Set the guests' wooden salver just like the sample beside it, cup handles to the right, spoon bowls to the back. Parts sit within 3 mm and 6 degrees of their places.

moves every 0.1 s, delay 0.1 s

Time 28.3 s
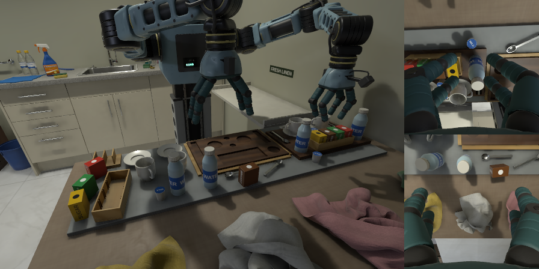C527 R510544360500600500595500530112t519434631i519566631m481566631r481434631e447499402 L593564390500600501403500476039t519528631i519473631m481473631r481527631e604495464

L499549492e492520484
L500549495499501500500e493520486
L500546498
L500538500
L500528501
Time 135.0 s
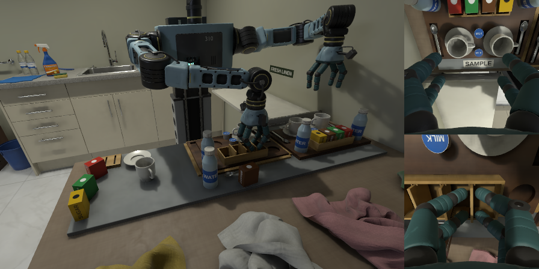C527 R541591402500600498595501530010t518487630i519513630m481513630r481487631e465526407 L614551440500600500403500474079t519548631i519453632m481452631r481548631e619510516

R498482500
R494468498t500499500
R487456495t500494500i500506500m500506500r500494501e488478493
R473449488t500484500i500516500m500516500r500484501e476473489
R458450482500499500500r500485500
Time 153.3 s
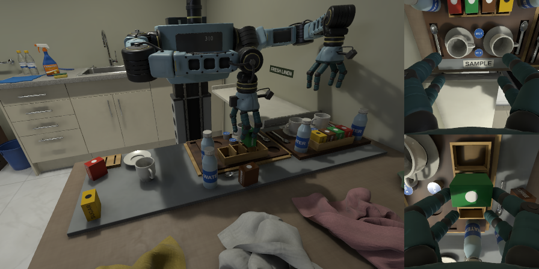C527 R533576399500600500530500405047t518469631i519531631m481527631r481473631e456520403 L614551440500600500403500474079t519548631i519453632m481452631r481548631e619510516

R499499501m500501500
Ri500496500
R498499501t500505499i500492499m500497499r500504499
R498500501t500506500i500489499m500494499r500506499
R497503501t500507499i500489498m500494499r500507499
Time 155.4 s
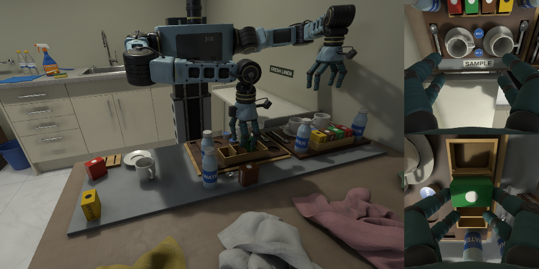C527 R532585399500600501531501405046t518469631i519531631m481525630r481474630e456524403 L614551440500600500403500474079t519548631i519453632m481452631r481548631e619510516

R499509501i500496499r500498500
R499506501t500501500i500498500m500501500r500499500
Rt500501500i500500499m500499500r500501500
Rt500498500i500502500m500501500r500499500
Rt500496500i500504500m500503500r500496500
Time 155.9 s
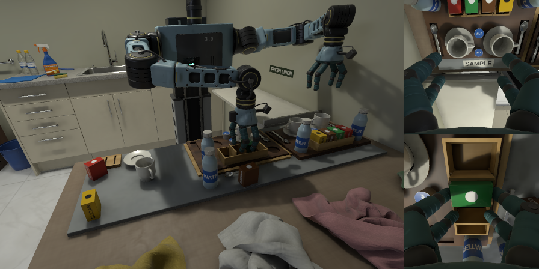C527 R533588399500600501531501405048t518468631i519532631m481527631r481473630e456525404 L614551440500600500403500474079t519548631i519453632m481452631r481548631e619510516

Rt500492500i500508500m500511500r500490500
Rt500495500i500505500r500490501
hold
Rm500504500
R498495501r500498500
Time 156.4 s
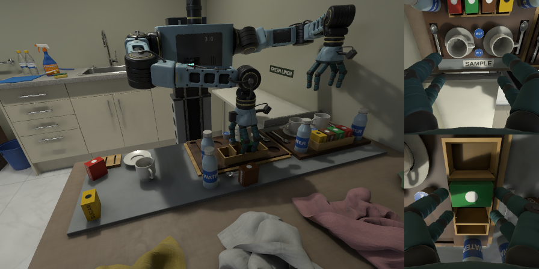C527 R533588399500600501531501405060t518462631i519538631m481536631r481463631e456525403 L614551440500600500403500474079t519548631i519453632m481452631r481548631e619510516

R498489501
R498481499500503500500
R498477495500509500500
R497478488500519500500t500498500i500502500m500503500r500498500
R496484481500531500500
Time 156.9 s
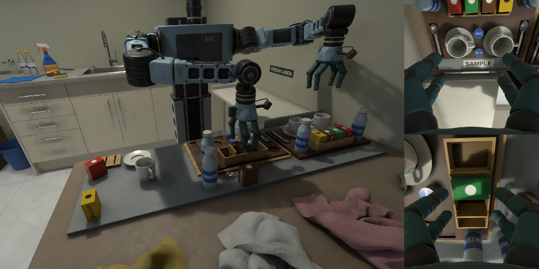C527 R532582398500600500525500403060t518462631i519538631m481538631r481462631e456522403 L614551440500600500403500474079t519548631i519453632m481452631r481548631e619510516

R495490476500539500500m500502500
R495495474500543500500e503496500
R495497475500544500500
R495498476499545500500
R495499476499545500500
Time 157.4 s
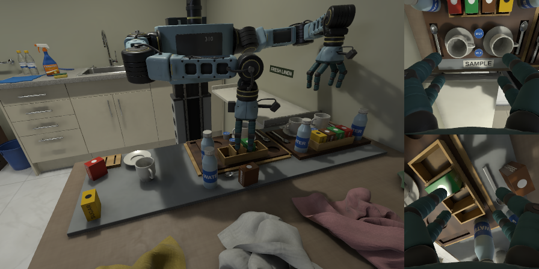C527 R531579388500600501466501406064t518460631i519540631m481540631r481461631e456521403 L614551440500600500403500474079t519548631i519453632m481452631r481548631e619510516

R494500476499545500500
R494502474499544500500
R494503473499542500500
R495506476499534500500
R496510484499522500500e508501502
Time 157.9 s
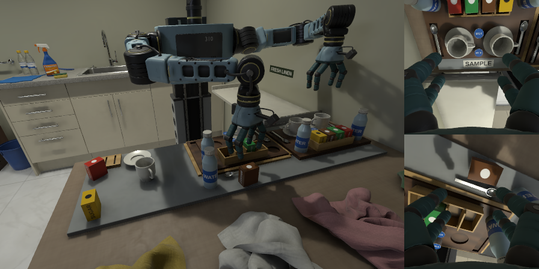C527 R530580376500600501415500447064t518460631i519540631m481540631r481461631e458522404 L613551440500600500403500474079t519548631i519453632m481452631r481548631e619510516

R497511492499511500500
hold
hold
hold
hold
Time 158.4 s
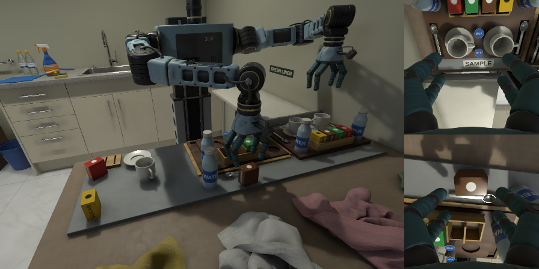C527 R529583373500600500409500459064t518460631i519540631m481540631r481461631e459523404 L614551440500600500403500474079t519548631i519453632m481452631r481548631e619510516

R499505502
R499511502
R499517502501500499500
R499518502
R499516501
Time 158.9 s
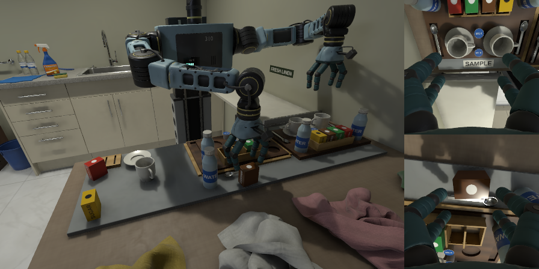C527 R530588373500600501409501459064t518460631i519540631m481540631r481461631e460525405 L614551440500600500403500474079t519548631i519453632m481452631r481548631e619510516

R499512501
R499507501
hold
hold
Rt500506500i500494500m500494500r500506500
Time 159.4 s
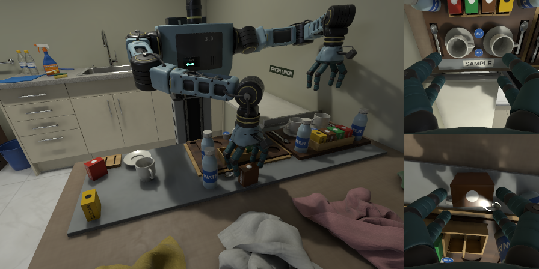C527 R530591373501600501409501459064t518460631i519540631m481540631r481461631e460527405 L614551440500600500403500474079t519548631i519453632m481452631r481548631e619510516

Rt500502500i500497500m500497500r500503500
Rt500505499i500492499m500492499r500508499
Rt500505500i500495500m500495500r500505500
Ri500495500m500495500r500505500
Rt500505500i500496500m500496500r500504500
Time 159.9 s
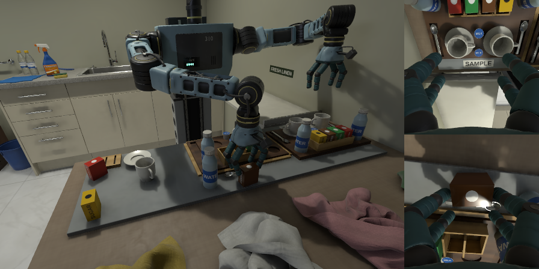C527 R530591373501600501409501459049t518467631i519532631m481532631r481468631e460527405 L614551440500600500403500474079t519548631i519453632m481452631r481548631e619510516

Ri500494499m500495499r500506499
Rt500505499i500491499m500492499r500509499
Rm500493499r500507499
R499497501t500507499i500490498m500493499r500506499
R499494501t500506499
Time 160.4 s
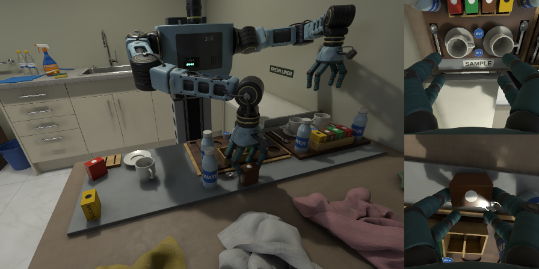C527 R530591373500600501409501459046t518469631i519531631m481524630r481477630e460527405 L614551440500600500403500474079t519548631i519453632m481452631r481548631e619510516

R499489501t500505499i500493499m500499500r500501500
R499486501t500504500i500494500m500503501r500498501
R499485501t500503500i500496500m500504501r500496501
R499486501t500502500m500504501r500496501
R498490501m500503501
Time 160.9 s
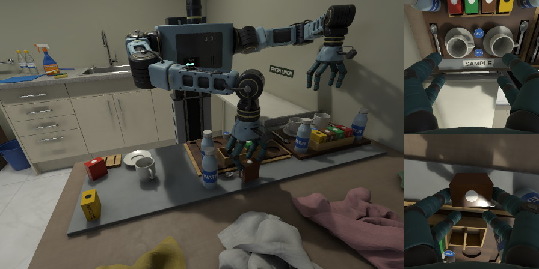C527 R530586373501600501409501459047t518469631i519531632m481525630r481475631e459525404 L614551440500600500403500474079t519548631i519453632m481452631r481548631e619510516

Ri500496499m500503500r500497500
Rt500502500i500497499
R499499501m500502500
Rt500503500i500495499m500499500r500501500
R499498501500499500500t500505499i500492498m500496499r500504499
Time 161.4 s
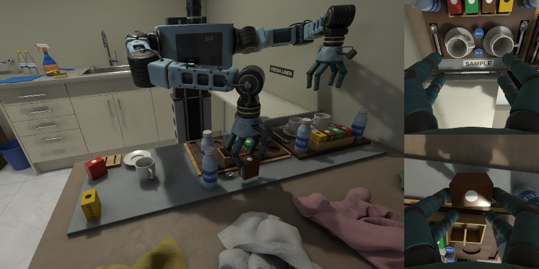C527 R530585373500600501409501459047t518469631i519531631m481528631r481473631e459524404 L614551440500600500403500474079t519548631i519453632m481452631r481548631e619510516

R499489502500492500500i500491499m500495499r500505499
R498479503499483500500i500492499
R497471507499471500500i500493499m500499500r500501500
R496468511500463500500t500503500i500495500m500502501r500498501e491483497
R495470517500457500500t500502500m500503501r500497501
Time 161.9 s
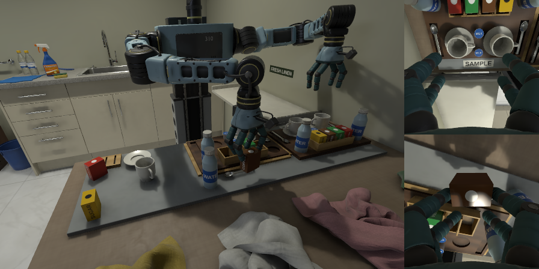C527 R529576375500600500424500435046t518469631i519531631m481524630r481476630e457520403 L614551440500600500403500474079t519548631i519453632m481452631r481548631e619510516

R494476522500455500500i500496500m500503501r500497501
R493484526500455500500m500503500r500497500
R492490529500455500500i500497499
R492496532501455500500t500502500
R492501533501456500500i500496499e487499498
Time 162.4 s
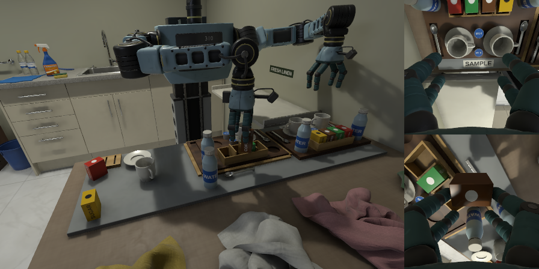C527 R526569386501600500482500402047t518469631i519531631m481528631r481473631e451518401 L614551440500600500403500474079t519548631i519453632m481452631r481548631e619510516

R492507533501459500500t500504499i500493499m500497500r500503500
R492513530500464500500t500505499i500492499m500496500r500504500
R494517521500475500500m500495499r500504499
R496518512501487500500m500498500
R498512504501495500500t500503500i500494499m500501500r500499500
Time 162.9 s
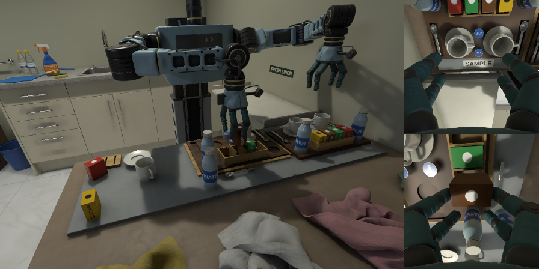C527 R523575396501600500529500404046t518469631i519531631m481524630r481476630e446520401 L613551440500600500403500474079t519548631i519453632m481452631r481548631e619511515

Ri500495500
Rt500502500i500496500m500503501r500497501
Rr500497501
Ri500496499m500503500
Rt500502500i500497499r500498500
R498500501500501499500
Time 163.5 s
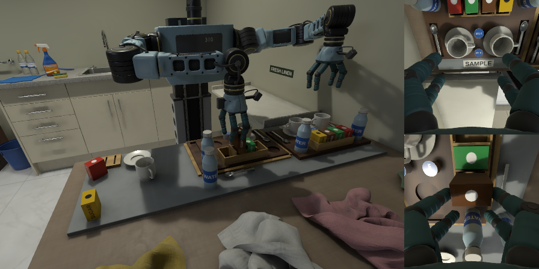C527 R523576396501600501531500405047t518469631i519531631m481527631r481473631e446520401 L614551440500600500403500474079t519548631i519453632m481452631r481548631e619511515

R497501501500502499500
R497505501t500504499i500494499m500498500r500502500
R498508501i500492499m500496500r500504500
R499511501t500505499r500504499
R499512501t500504499i500493499r500502499
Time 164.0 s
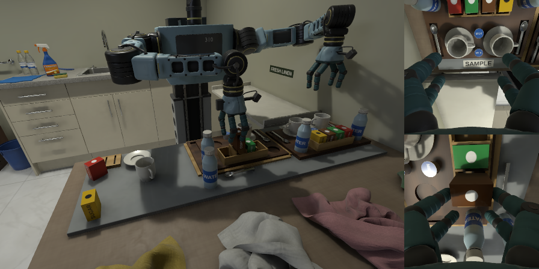C527 R523578397501600501529500404046t518469631i519531631m481526631r481475631e446522401 L613551440500600500403500474079t519548631i519453632m481452631r481548631e619511515

R499513501t500503500i500494500m500501500r500499500
R498511500i500495500
R498507500t500502500i500496500m500503500r500497501
hold
R499501501r500498500
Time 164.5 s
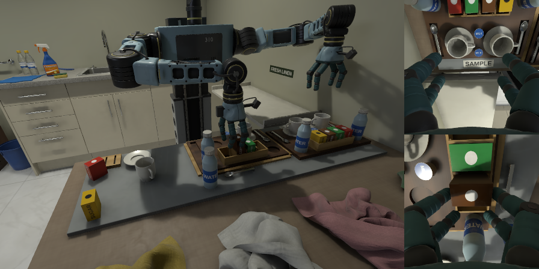C527 R523583396501600501529500404047t518469631i519531632m481526631r481474631e445524401 L614551440500600500403500474079t519548631i519453632m481452631r481548631e619511515

Rt500502500i500497499
Rm500501500r500499500
Ri500496499m500500501
R499503501t500503499i500494499m500499500r500501500
R499507501t500504499m500498500r500502500
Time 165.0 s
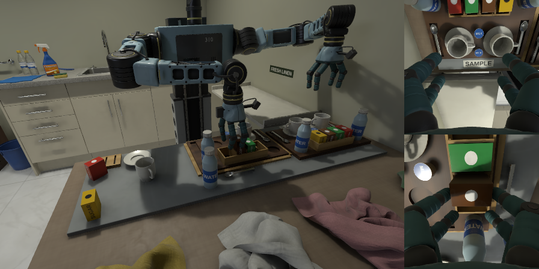C527 R523583397501600501529500404047t518469631i519531631m481528631r481473631e446524401 L614551440500600500403500474079t519548631i519453632m481452631r481548631e619511515

R499511501
R499512500
R499510500t500503500
R498507500t500502500i500496500m500501500r500499500
R498504501t500501500i500499500m500501500r500499500
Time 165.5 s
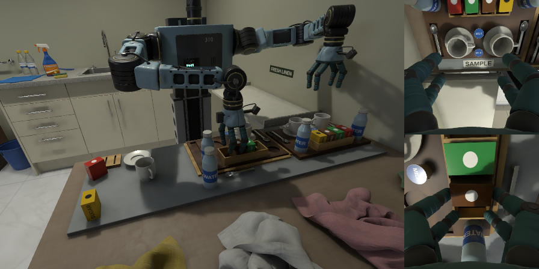C527 R523588396501600501529500404047t518469631i519531631m481526631r481474631e446526402 L614551440500600500403500474079t519548631i519453632m481452631r481548631e619511515

Rt500499500i500501500
R499500501t500497500i500503500m500503500r500497500
Rt500495500i500505500m500505500r500495500
Rt500493500i500507500m500510500r500489500
Rt500496500i500504500m500509500
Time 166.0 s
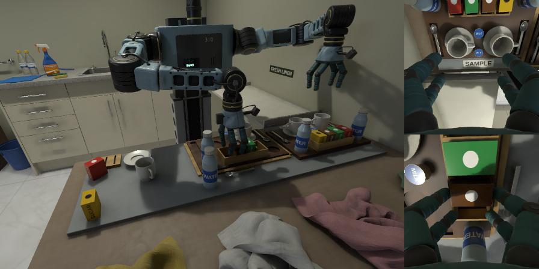C527 R523589396501600501529500404056t518464631i519536631m481531631r481469631e446526402 L614551440500600500403500474079t519548631i519453632m481452631r481548631e619511515

hold
R499498501
R499492501
R499485501
R499480500
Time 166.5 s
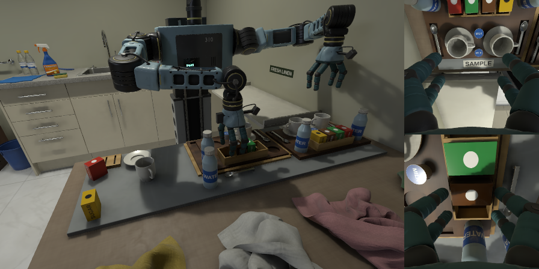C527 R523586397502600501529500404060t518462631i519538631m481537631r481463631e446526401 L614551440500600500403500474079t519548631i519453632m481452631r481548631e619511515

R499480500t500505500i500495500m500495500r500505500
R499481498e502489499
R500484497t500505500m500495500r500505500
R501486494t500505500i500495500m500495500r500505500
R502489491t500505500i500495500m500495500r500505500
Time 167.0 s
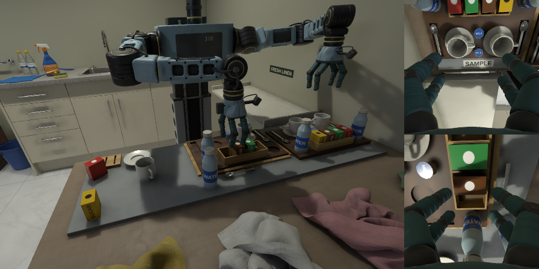C527 R523579395502600501529500404049t518468631i519533631m481532631r481468631e446522401 L614551440500600500403500474079t519548631i519453632m481452631r481548631e619510516

R502491489t500505500i500495500m500495500r500505500
R502494487500499500500t500505500i500494500m500495500r500505500
R503495487t500505500i500494500m500495500r500505500
R503497486t500506500i500494500m500495500r500505500
R503498486t500506500i500494500m500495500r500505500
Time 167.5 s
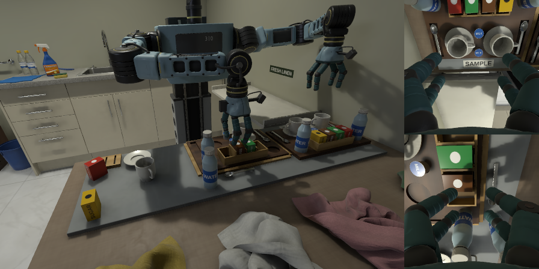C527 R525576390501600501530501405033t518476631i519525632m481525631r481475631e449520401 L614551440500600500403500474079t519548631i519453632m481452631r481548631e619510516

R503500486t500506500i500494500m500495500r500505500
R503501487t500506500i500494500m500495500r500505500
R503503487499500500500t500506500i500494500m500495500r500505500
R502506488t500506500i500494500m500495500r500505500
R502508489499499501500t500506499i500494499m500495500r500505500
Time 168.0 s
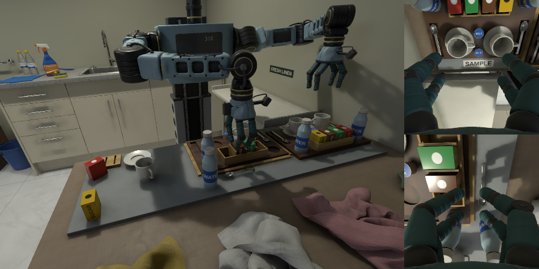C527 R527577384501600501530501405016t518485631i519516632m481518631r481482631e452521402 L614551440500600500403500474079t519548631i519453632m481452631r481548631e619510516

R501510490t500506499i500494499m500495500r500504500
R501511492t500505500i500494500m500495500r500504500
R501512494t500504500i500495500m500495500r500504500
R501513495t500504500i500495500m500495500r500504500
R500514496t500504500i500495500m500495500r500504500
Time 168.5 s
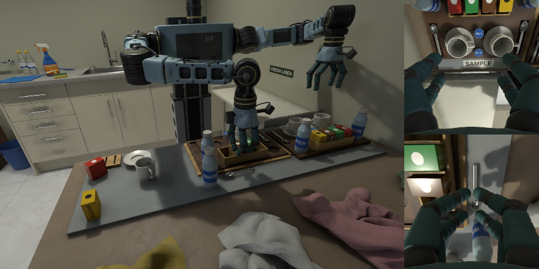C527 R529582380500600501530501405000t518493631i519509631m481511631r481488631e455523403 L614551440500600500403500474079t519548631i519453632m481452631r481548631e619510516

R500515497i500495500m500495500r500504500
R500515498m500495500r500504500
R499514499499499500500m500496500r500505500
R499514500i500497499r500505500
R499514500t500504499i500494498m500497499r500503499
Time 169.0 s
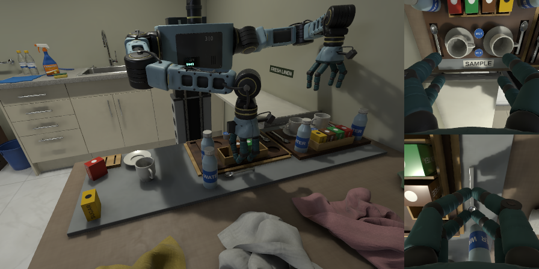C527 R529589379500600500531500405000t518494632i519507632m481506631r481493631e457526404 L614551440500600500403500474079t519548631i519453632m481452631r481548631e619510516

R499514500t500505498i500492497m500495498r500504498
R499513500e504502501
R499509501m500494498r500504498e503501501
Rt500505498
Rt500504498i500493497m500495498
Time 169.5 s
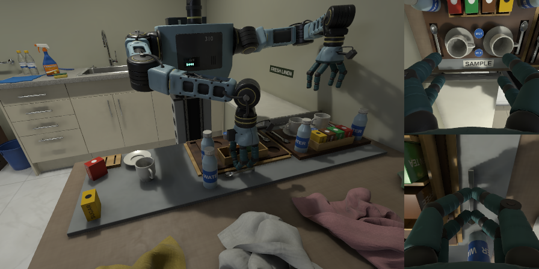C527 R529594378500600500531500405000t518494631i519506632m481505631r481493631e457527404 L614551440500600500403500474079t519548631i519453632m481452631r481548631e619510516

hold
hold
R498503501i500494497
R497508501501500500500
R497510501t500503498
R498509501
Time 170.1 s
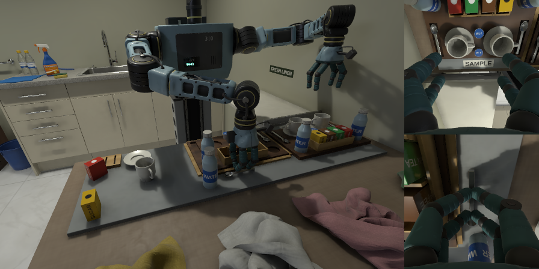C527 R529596378500600501531501405000t518494631i519506632m481505631r481493631e458528405 L614551440500600500403500474079t519548631i519453632m481452631r481548631e619510516

R499506500m500496498
R500503499i500495497r500504498
R500501497
R500501495t500505498i500493497m500495497r500506497
R501501494t500507498i500490496m500492496r500509496
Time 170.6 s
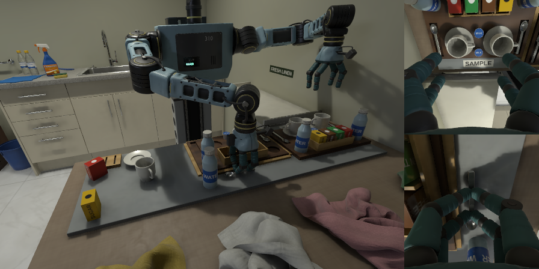C527 R529597378500600501531501405000t518494631i519506631m481505631r481492631e459529405 L613551440500600500403500474079t519548631i519453632m481452631r481548631e619510516

R501501494t500506498m500493497r500508497
R500501495m500493497
R500500497
R499497499t500505498r500506497
R499495500i500491496
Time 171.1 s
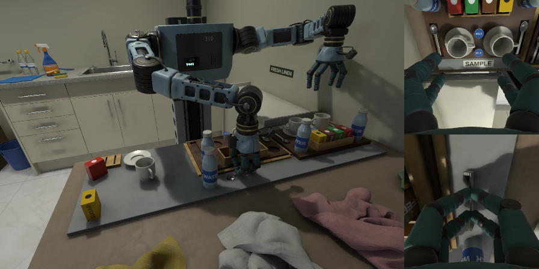C527 R530598376500600501531501405000t518495631i519505631m481504630r481494630e460529406 L614551440500600500403500474079t519548631i519453632m481452631r481548631e619510516

R499493500t500502499i500496498m500498498r500502498
R499491501t500493500i500506500m500508500r500494500
R499492501t500488500i500513500m500513501r500489501
R498493501t500488500m500513501r500489501
Ri500509500
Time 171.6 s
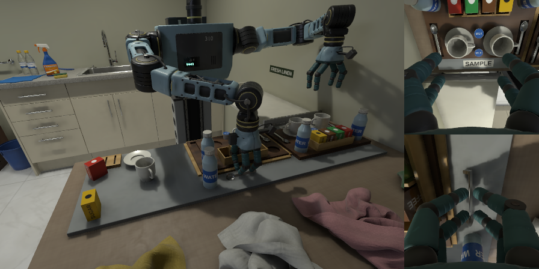C527 R530595375500600501531501405015t518484631i519515631m481515631r481485631e460528405 L614551440500600500403500474079t519548631i519453632m481452631r481548631e619510516

R498497501
hold
R499499501
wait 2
R494500497t500502499i500496499m500496499r500504499
R489500492t500506498i500491497m500491497r500509497
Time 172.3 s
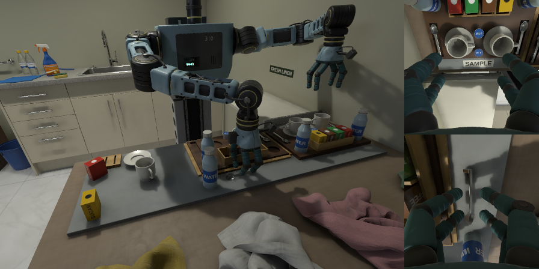C527 R529594375500600501531501405021t518481631i519518631m481519631r481481631e460527405 L614551440500600500403500474079t519548631i519453632m481452631r481548631e619510516

R486501489499500500500t500502499i500497499m500497499r500503499
R486502488t500504499i500495498m500494498r500506498
R488504491t500499501i500501501m500501501r500499501
R492505495t500502500i500496499m500496499r500504499
R495504500t500500502i500503502m500503502r500497502
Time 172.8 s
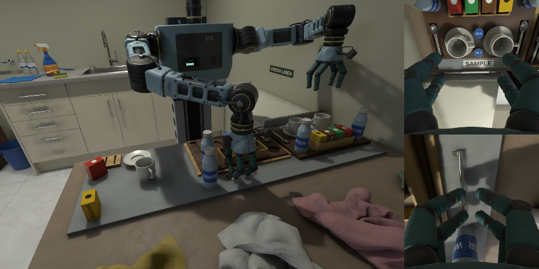C527 R525595370500600500531500405012t518485630i519513630m481513630r481487630e457528404 L613551440500600500403500474079t519548631i519453632m481452631r481548631e619510516

R497503503t500501500i500498500m500498500r500502500
R497501506t500499500i500503501m500503501r500497501
R497501508t500499500
R496501509
R496502509
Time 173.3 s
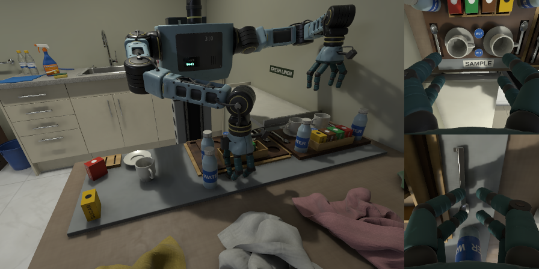C527 R524597372500600500531500405014t518484631i519514631m481515631r481486631e455529404 L614551440500600500403500474079t519548631i519453632m481452631r481548631e619510516

R497502508
R498502507
R498502505
hold
R499498501
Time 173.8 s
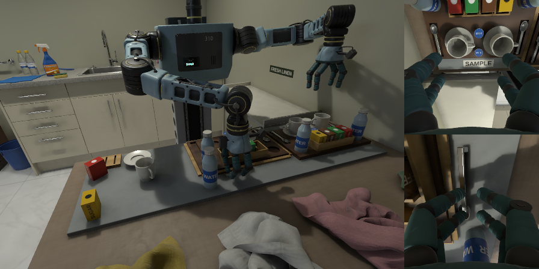C527 R523597375500600500531500405015t518484631i519515631m481515631r481485631e453529404 L614551440500600500403500474079t519548631i519453632m481452631r481548631e619510516

R500494500r500499501
R505491502503500501500
R511491505506500501500
R516493507508500502500r500501500
R516495508507500502500
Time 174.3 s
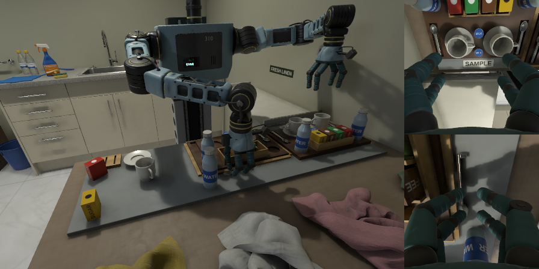C527 R526595376498600506531506405015t518484631i519515631m481515631r481484632e458529405 L613551440500600500403500474079t519548631i519453632m481452631r481548631e619510516

R511497506505500501500
hold
hold
hold
hold
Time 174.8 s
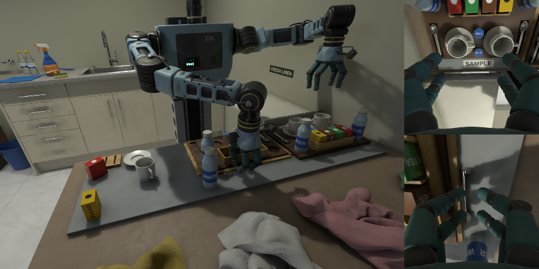C527 R529594378497599510531511406015t518484631i519515631m481515631r481485631e463528406 L613551440500600500403500474079t519548631i519453632m481452631r481548631e619510516

R499502503501501501500
R499505505
R498508505
R498509503501500500500
R498507502
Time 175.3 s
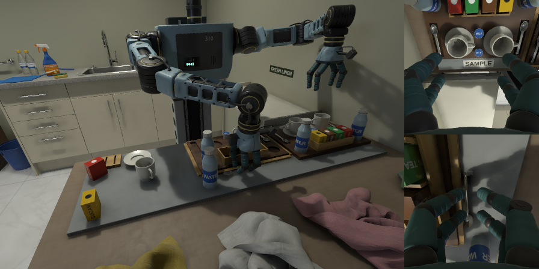C527 R529597379496599511530512405015t518484631i519515631m481515631r481485631e463530407 L614551440500600500403500474079t519548631i519453632m481452631r481548631e619510516

R499505501
R499502499
R500500497
R500499496
R500498495
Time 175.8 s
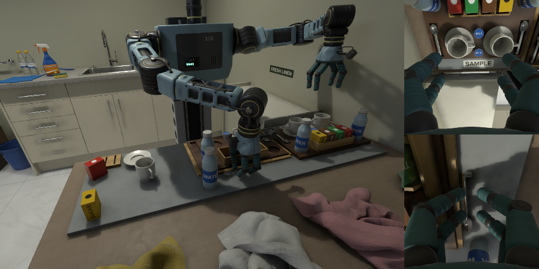C527 R529598378496599512530513405015t518484631i519515631m481515631r481485631e465530408 L614551440500600500403500474079t519548631i519453632m481452631r481548631e619510516

R500499495
R500499495
R500499496
hold
hold
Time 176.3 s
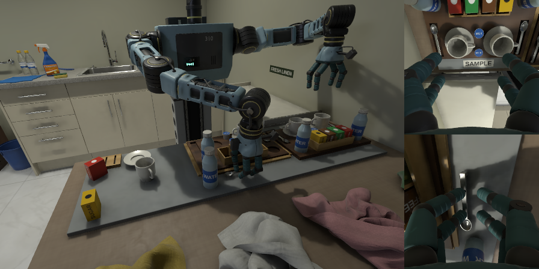C527 R530598376496599512530513405015t518484631i519515631m481515631r481485631e468530409 L614551440500600500403500474079t519548631i519453632m481452631r481548631e619510516

hold
R499497501
R498495501
R498493503
R497493505e495495496
R497495507
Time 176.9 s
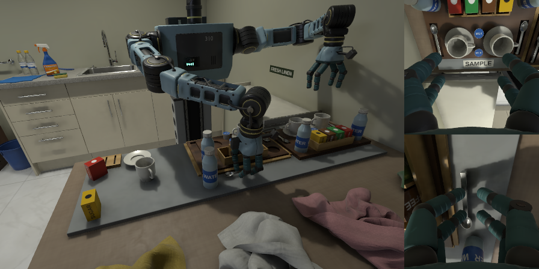C527 R530596376496599512530512405015t518484631i519515631m481515631r481485631e466529408 L614551440500600500403500474079t519548631i519453632m481452631r481548631e619510516

R497497506
R498499505
hold
hold
R498499501
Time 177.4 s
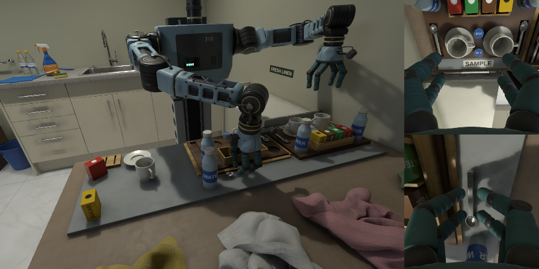C527 R529596378496599512530512405015t518484631i519515631m481515631r481485631e465528407 L614551440500600500403500474079t519548631i519453632m481452631r481548631e619510516

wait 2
R498502501
R498505501
R498508502
R498508502
R498507502
